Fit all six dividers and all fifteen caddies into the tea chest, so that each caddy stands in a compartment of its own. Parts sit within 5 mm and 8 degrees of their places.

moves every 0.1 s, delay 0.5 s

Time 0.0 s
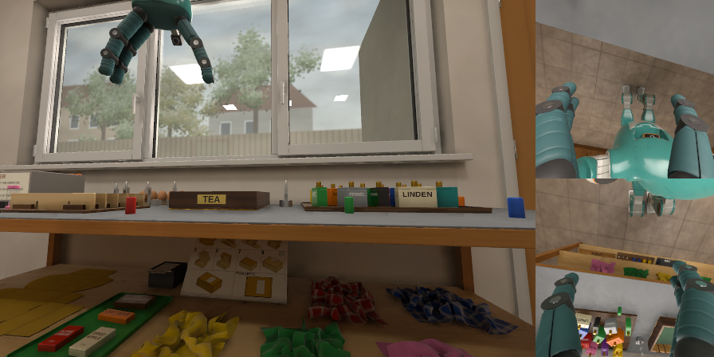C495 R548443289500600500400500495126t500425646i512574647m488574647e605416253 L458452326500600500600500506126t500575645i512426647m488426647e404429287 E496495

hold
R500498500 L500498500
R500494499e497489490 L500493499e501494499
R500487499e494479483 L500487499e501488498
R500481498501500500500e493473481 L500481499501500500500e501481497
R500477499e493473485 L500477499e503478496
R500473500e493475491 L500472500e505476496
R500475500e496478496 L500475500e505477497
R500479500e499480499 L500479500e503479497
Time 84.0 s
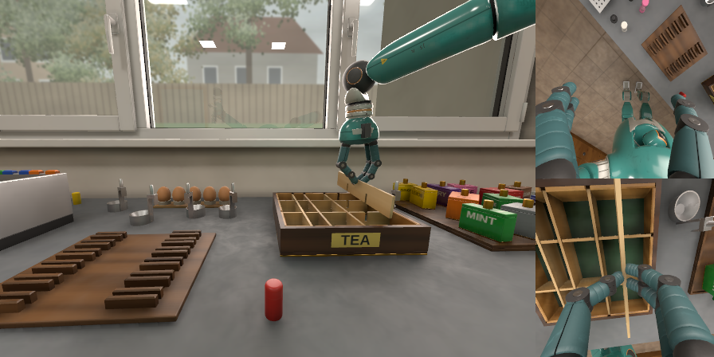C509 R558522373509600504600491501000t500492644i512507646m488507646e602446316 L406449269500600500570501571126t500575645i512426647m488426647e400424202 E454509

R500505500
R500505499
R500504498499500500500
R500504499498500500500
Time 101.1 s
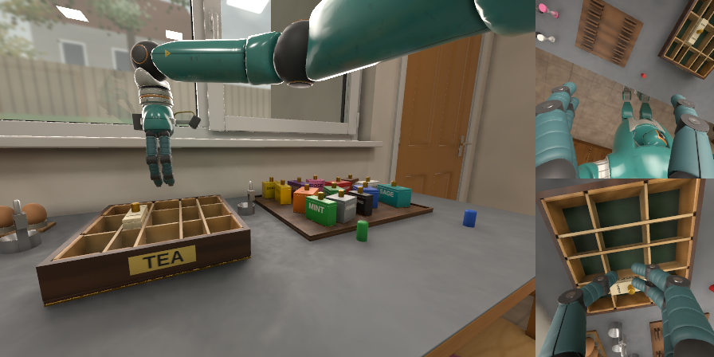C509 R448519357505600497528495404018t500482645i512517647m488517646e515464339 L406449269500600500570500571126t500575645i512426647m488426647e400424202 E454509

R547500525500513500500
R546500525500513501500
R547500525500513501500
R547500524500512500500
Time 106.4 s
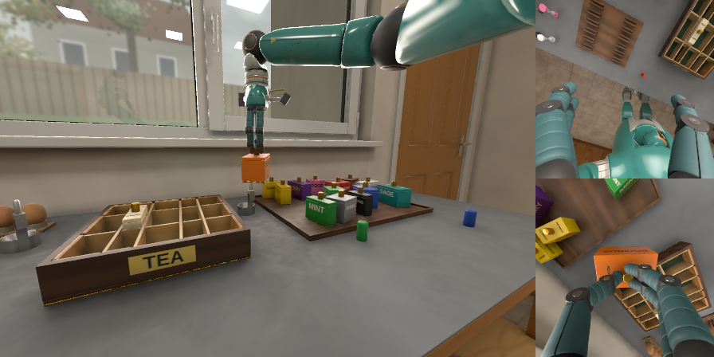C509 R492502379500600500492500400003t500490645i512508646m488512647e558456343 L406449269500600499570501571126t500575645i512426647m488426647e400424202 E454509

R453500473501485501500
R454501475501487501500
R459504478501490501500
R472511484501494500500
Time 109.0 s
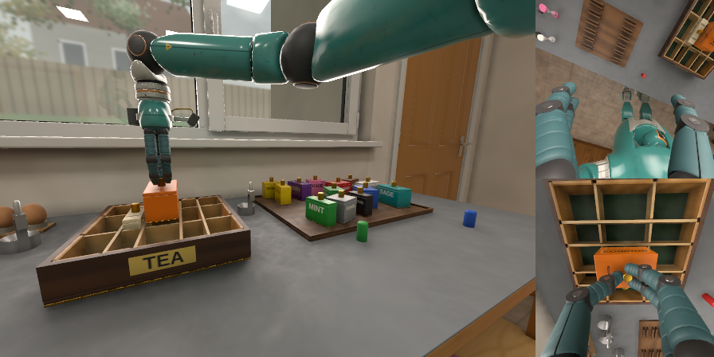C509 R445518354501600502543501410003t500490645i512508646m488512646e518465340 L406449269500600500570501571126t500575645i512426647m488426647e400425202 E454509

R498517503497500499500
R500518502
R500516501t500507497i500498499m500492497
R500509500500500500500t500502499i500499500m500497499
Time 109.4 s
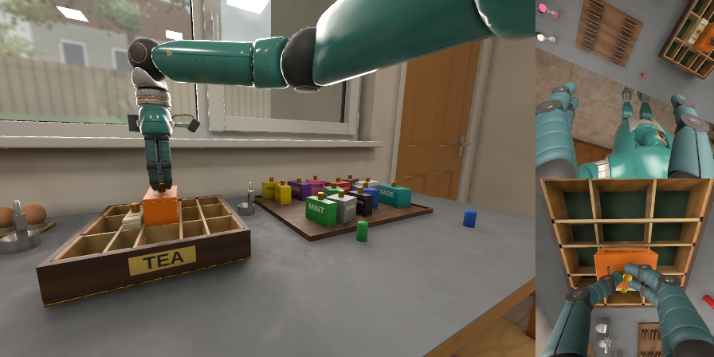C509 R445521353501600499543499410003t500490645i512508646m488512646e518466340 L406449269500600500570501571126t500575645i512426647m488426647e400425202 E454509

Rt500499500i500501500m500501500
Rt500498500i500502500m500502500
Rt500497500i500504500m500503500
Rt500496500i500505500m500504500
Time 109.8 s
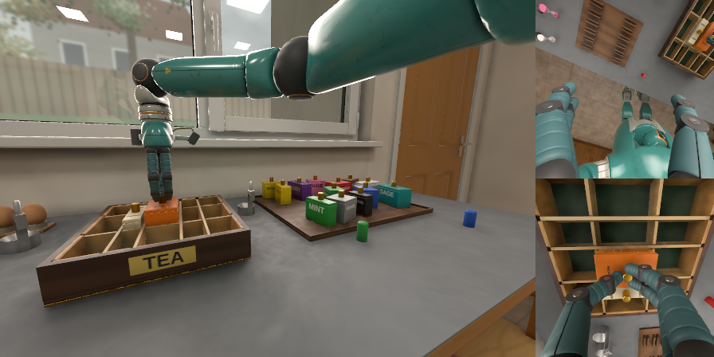C509 R444528355503600494543494410003t500490645i512508646m488512646e515470339 L406449269500600500570501571126t500575645i512426647m488426647e400425202 E454509

Rt500495500i500509500m500505500
Ri500507500
Ri500504500m500501500
Rm500499500
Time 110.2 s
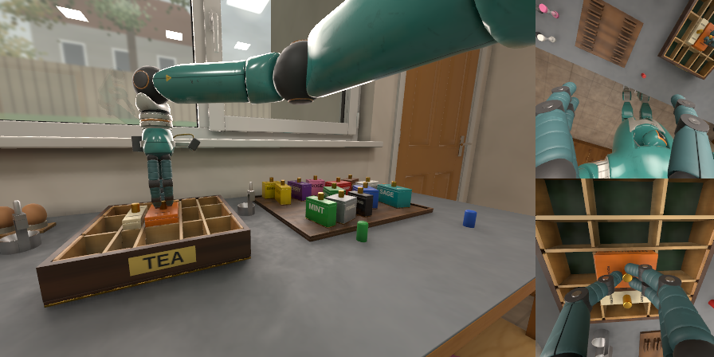C509 R444530355504600494543494410006t500488645i512508646m488513647e515471339 L406449269500600500570501571126t500575645i512426647m488426647e400425202 E454509

Rt500499500
hold
hold
R500489500
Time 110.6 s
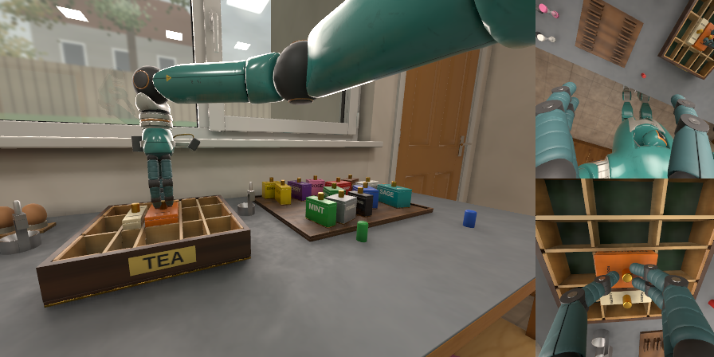C509 R444530355503600494543494410018t500483645i512517646m488519647e515471339 L406449269500600500570501571126t500575645i512426647m488426647e400425202 E454509

R502478501
R513474504
R526477507
R540485512
R548494515
R552500515
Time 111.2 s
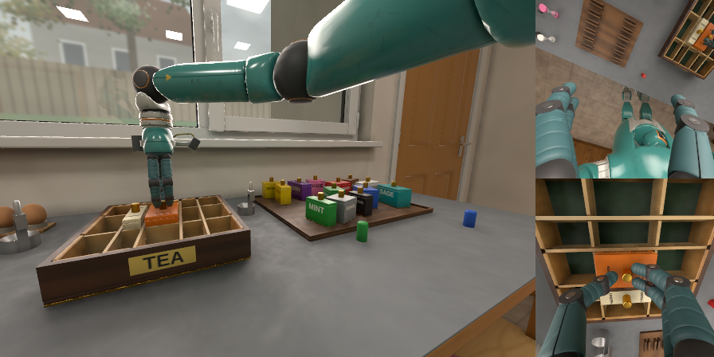C509 R444529355504600494543493410018t500482645i512517646m488517647e515471339 L406449269500600500570501571126t500575645i512426647m488426647e400425202 E454509

R553500515500501500500
R553500516
R553500516e548490498
R553500515500500500500
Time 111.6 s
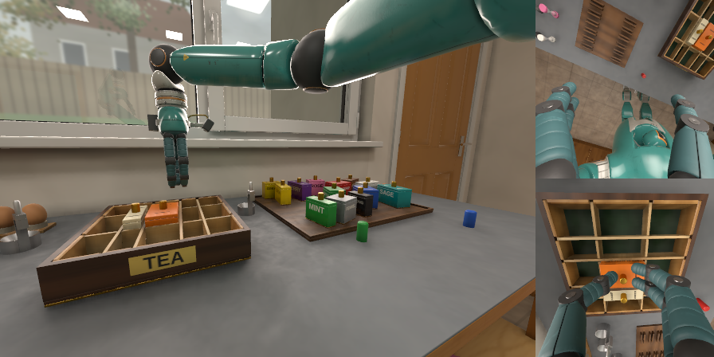C509 R454519358503600495543494410018t500482645i512517646m488517647e525466342 L406449269500600500570500571126t500575645i512426647m488426647e400425202 E454509

R552499515500501500500
R553500516500501500500
R552500516
R553500516501501500500
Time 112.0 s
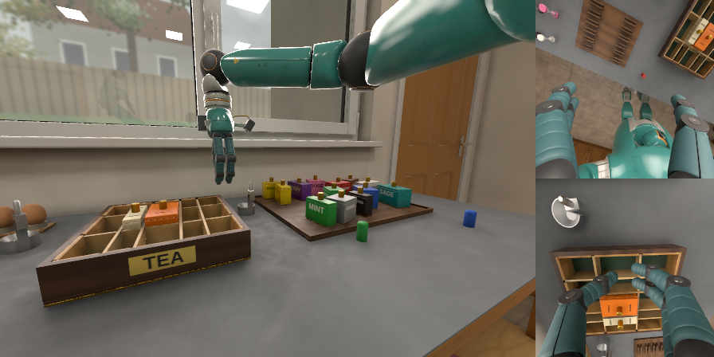C509 R477519364503600495542494410018t500482645i512517646m488517647e547464345 L406449269500600500570500571126t500575645i512426647m488426647e400425202 E454509

R552500515
R553500516
R553500516500500500500
R553500516500501500500
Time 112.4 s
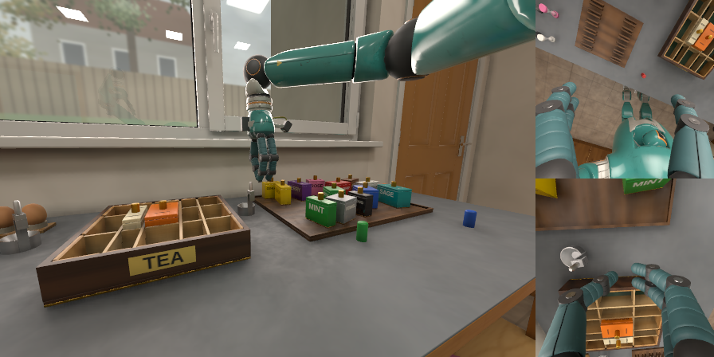C509 R500519371502600495542495409018t500482645i512517646m488517647e566460341 L406449269500600500570500571126t500575645i512426647m488426647e400425202 E454509

R553500516
R553500516
R552500516501501501500
R550500515
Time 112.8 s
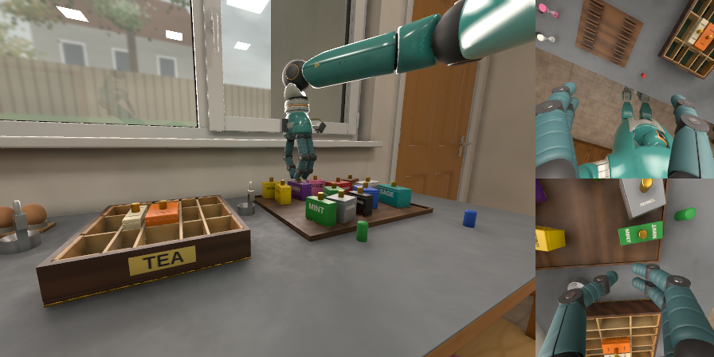C509 R526519378502600496541496409018t500482645i512517646m488517647e584455333 L406449269500600500570500571126t500575645i512426647m488426647e400425202 E454509

R547500514
R537500511
R526500508
R514500504
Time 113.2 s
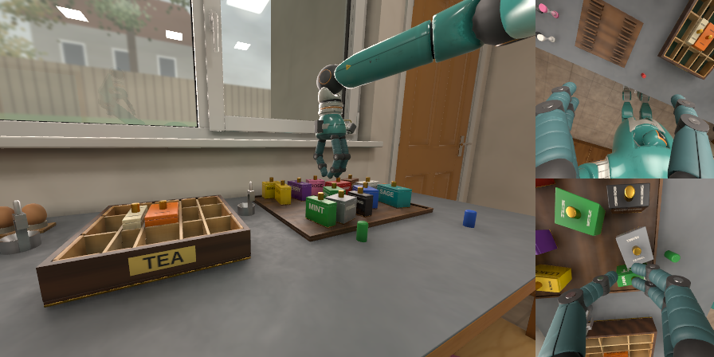C509 R546519384502600496540496409018t500482645i512517646m488517647e591451328 L406449269500600500570500571126t500575645i512426647m488426647e400425202 E454509

hold
R500501500
hold
hold
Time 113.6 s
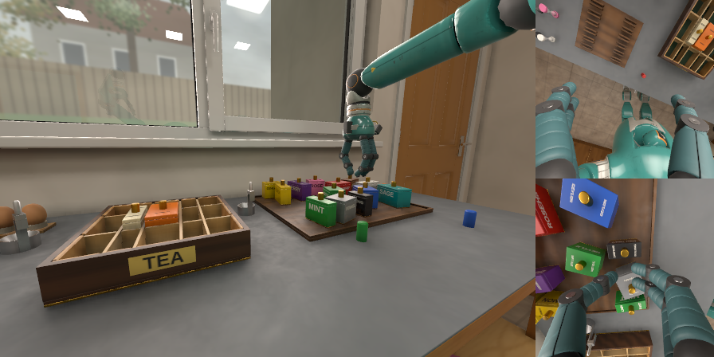C509 R565519390501600497540496408018t500482645i512517646m488517647e595449324 L406449269500600500570500571126t500575645i512426647m488426647e400425202 E454509

hold
hold
R499509501
R499518502
R499522502
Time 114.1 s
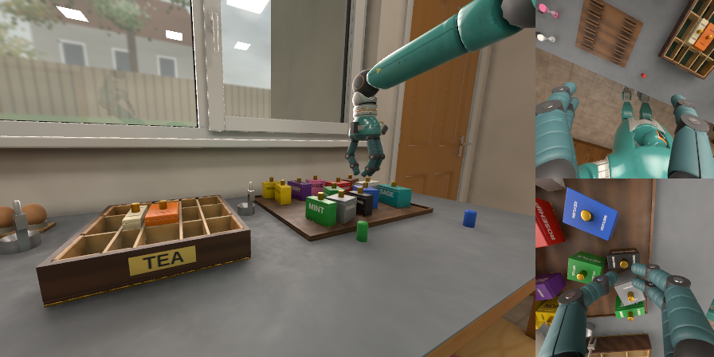C509 R569519391501600497540496408018t500482645i512517646m488517647e595448324 L406449269500600500570501571126t500575645i512426647m488426647e400425202 E454509

R500520501t500504500i500496500m500496500
R500517500t500505500m500495500
R500513500t500505500i500496500m500495500
R500507501t500505500i500496500m500495500
Rt500505500i500496500m500495500
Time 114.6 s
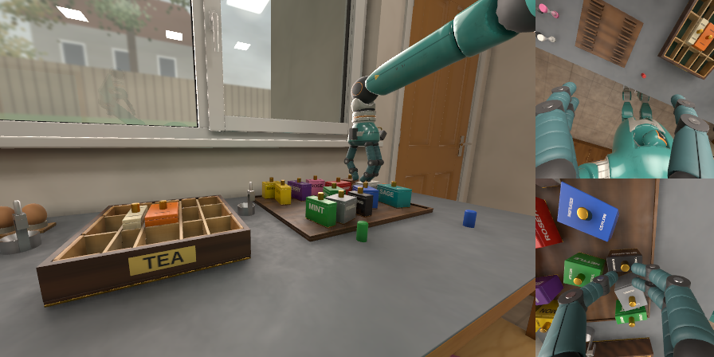C509 R569524391502600497540496408018t500482645i512517646m488517647e594449324 L406449269500600500570501571126t500575645i512426647m488426647e400424202 E454509

R500500500t500505500i500495500m500497500
Rt500503499i500498499m500497499
Rt500507496i500495497m500494497
Rt500510494i500492496m500492496
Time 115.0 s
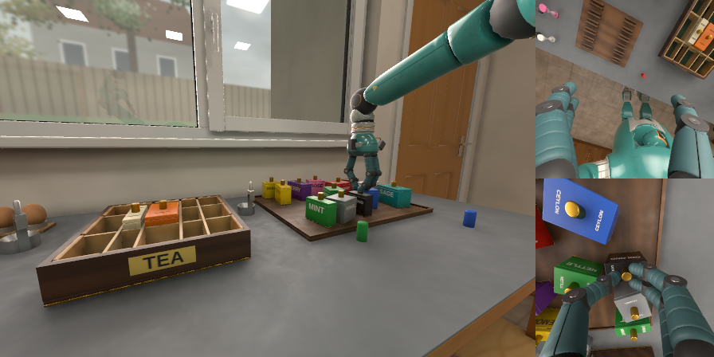C509 R568531391501600497540496408009t500487645i512513646m488513647e594451326 L406449269500600500570501571126t500575645i512426647m488426647e400424202 E454509

hold
Rt500510496i500491497m500493497
R500498500
R500490500
R500479500
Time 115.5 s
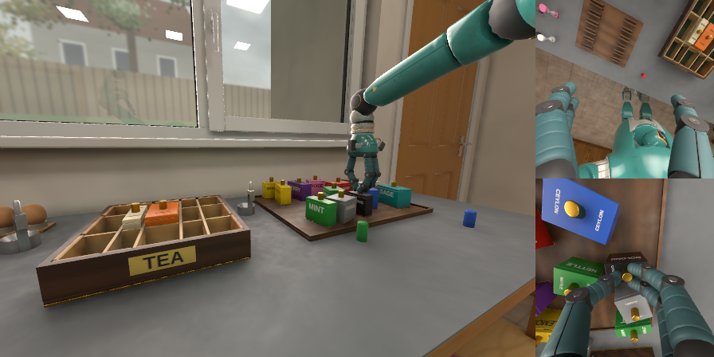C509 R568531391501600497540496408005t500489646i512512647m488510647e593451326 L406449269500600500570501571126t500575645i512426647m488426647e400425202 E454509

R500466500
R499457500
R494453500
R488456501
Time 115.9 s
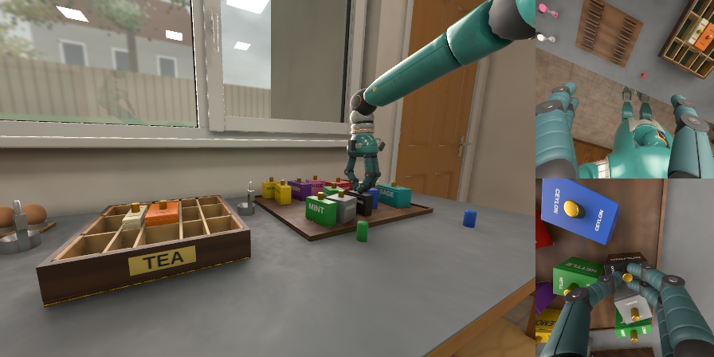C509 R568531391501600497540496408003t500490645i512511646m488509646e593451326 L406449269500600500570501571126t500575645i512426647m488426647e400425202 E454509

R480469502500504500500
R475483502501508500500
R474492502502512501500
R476497501502515501500
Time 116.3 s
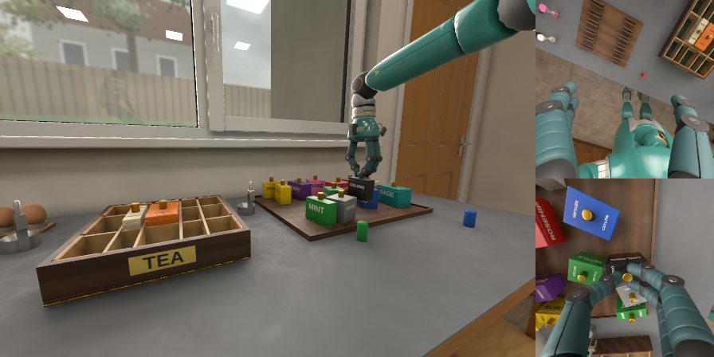C509 R568517391501600497539497408003t500490645i512511646m488509646e595449324 L406449269500600500570501571126t500575645i512426647m488426647e400424202 E454509

R476499501502517501500
R476500502503517500500
R476500502503517500500
R476500501503517500500
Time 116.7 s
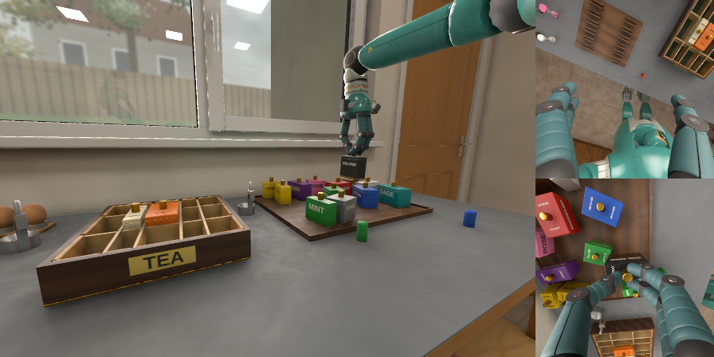C509 R560504392501600498534497406003t500490645i512511646m488509646e592449326 L406449269500600500570501571126t500575645i512426647m488426647e400425202 E454509

R476500501503517500500
R476500502503517500500e489502507
R475500502502515500500e486501508
R477499502502512500500
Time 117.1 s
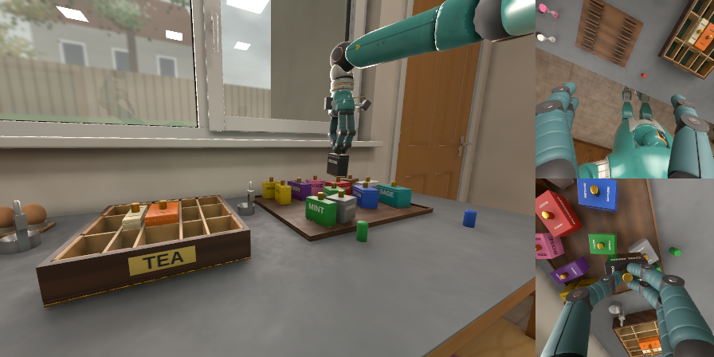C509 R550503393500600502511502401003t500490645i512511646m488509646e589451329 L406449269500600500570501571126t500575645i512426647m488426647e400424202 E454509

R486500501501507500500
hold
R500500500
hold
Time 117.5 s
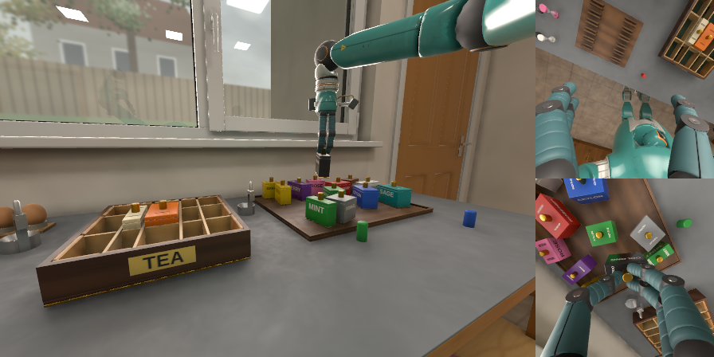C509 R540503394501600506486506401003t500490645i512511646m488509646e585453332 L406449269500600500570501571126t500575645i512426647m488426647e400424202 E454509

B500500501
B500500507
B499499518
B498498531
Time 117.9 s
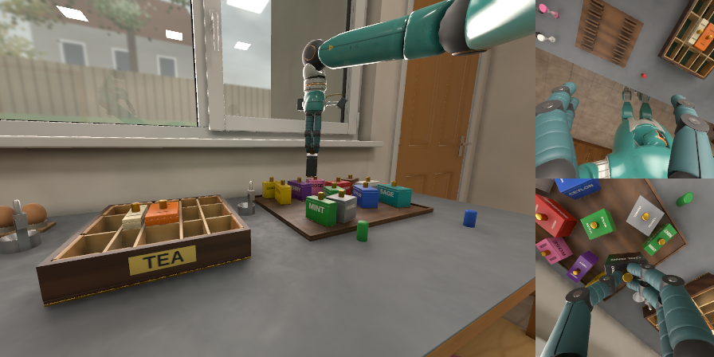C509 R533503394502600508475508404003t500490645i512511646m488509646e582453334 L406449269500600500570501571126t500575645i512426647m488426647e400424202 E454509

B497497544
B496496555
B496495564
B496495571
